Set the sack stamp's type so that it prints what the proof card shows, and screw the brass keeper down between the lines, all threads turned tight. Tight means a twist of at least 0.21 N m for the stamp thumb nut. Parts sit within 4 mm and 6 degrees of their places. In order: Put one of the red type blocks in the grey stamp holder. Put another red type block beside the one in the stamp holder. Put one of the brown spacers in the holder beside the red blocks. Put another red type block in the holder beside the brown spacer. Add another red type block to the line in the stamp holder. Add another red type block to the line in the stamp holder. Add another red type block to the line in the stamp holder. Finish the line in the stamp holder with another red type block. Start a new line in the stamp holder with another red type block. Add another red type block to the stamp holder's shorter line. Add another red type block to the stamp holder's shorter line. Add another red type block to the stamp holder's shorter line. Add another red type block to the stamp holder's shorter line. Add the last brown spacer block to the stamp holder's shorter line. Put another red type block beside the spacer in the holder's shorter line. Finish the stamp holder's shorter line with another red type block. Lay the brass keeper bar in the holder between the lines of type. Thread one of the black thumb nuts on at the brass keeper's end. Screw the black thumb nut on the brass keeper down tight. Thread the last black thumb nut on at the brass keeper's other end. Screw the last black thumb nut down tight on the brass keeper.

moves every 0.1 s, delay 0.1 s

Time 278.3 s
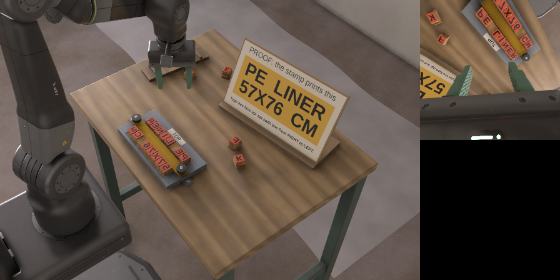C548 R480721496500600500400500497060e422614442

hold
hold
R500499500
hold
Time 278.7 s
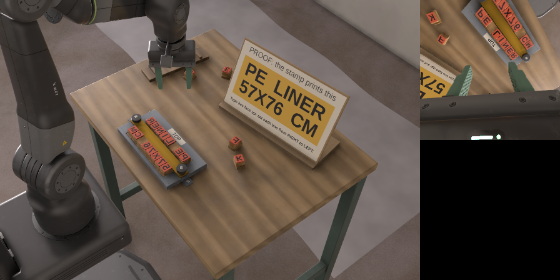C548 R480721496500600500400500497060e422614442

done
